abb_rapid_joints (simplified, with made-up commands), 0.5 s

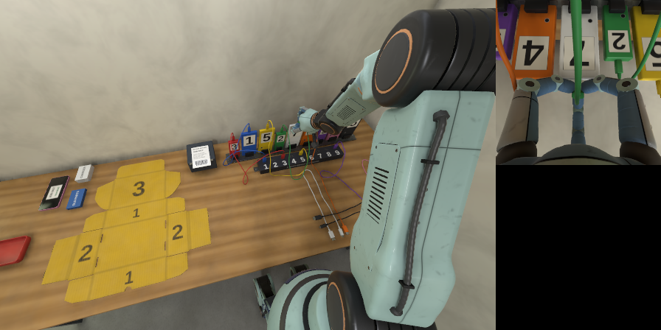R joints 22 28 112 -56 -21 -19, 589 -171 951, 72 -1 -70, 35 87 35, 10, tips 0 -13 131, 11 6 130, -11 6 132. Torso joints 270. Base. Camera 44 192 1509, 56 -14 -82, -24 -97 0
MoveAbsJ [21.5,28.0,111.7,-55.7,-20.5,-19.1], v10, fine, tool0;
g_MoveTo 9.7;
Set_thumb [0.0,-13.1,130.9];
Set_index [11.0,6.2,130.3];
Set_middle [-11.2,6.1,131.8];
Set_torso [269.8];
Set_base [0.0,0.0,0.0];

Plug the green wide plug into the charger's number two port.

MoveAbsJ [12.0,15.8,119.1,-39.7,5.1,-33.2], v200, fine, tool0;
g_MoveTo 0.1;
Set_thumb [0.0,-5.8,126.9];
Set_index [0.7,0.4,123.6];
Set_middle [0.8,-0.9,123.2];
Set_base [0.0,0.1,0.0];
